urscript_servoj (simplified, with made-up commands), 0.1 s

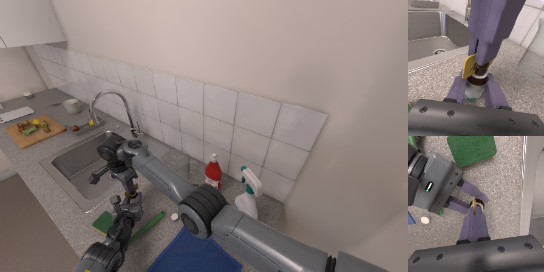R joints 71 -3 4 27 -31 -99 114, 720 -177 120, 0 0 -100, 99 15 0, 1. L joints 79 -7 -125 48 7 -17 -69, 722 -181 55, 74 -58 -34, -62 -78 0, 34. Torso joints 455. Base. Camera 219 -64 693, 54 -59 -60, -74 -67 0
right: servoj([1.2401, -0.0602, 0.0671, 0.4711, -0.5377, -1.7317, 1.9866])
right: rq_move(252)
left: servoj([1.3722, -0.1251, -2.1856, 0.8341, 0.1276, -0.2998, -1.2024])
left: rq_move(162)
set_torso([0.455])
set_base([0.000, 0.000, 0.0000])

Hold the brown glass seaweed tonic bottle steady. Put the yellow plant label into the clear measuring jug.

right: servoj([1.2599, -0.0641, 0.0745, 0.4704, -0.5395, -1.7555, 1.9825])
right: rq_move(255)
left: servoj([1.3551, -0.1388, -2.1902, 0.7980, 0.0979, -0.2678, -1.1966])
left: rq_move(255)
set_base([0.000, 0.000, 0.0001])
